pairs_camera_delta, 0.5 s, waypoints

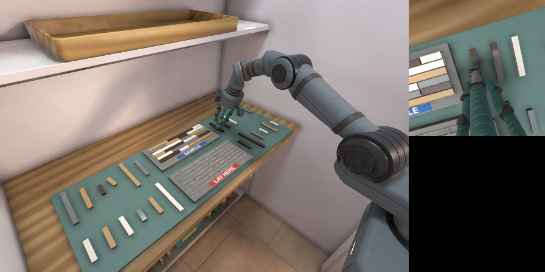R 75 -67 1009, -24 61 75, 35 -67 65, 37. Camera 612, 4 -79 -61

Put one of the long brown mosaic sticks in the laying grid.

position x=-6 y=+12 z=+18
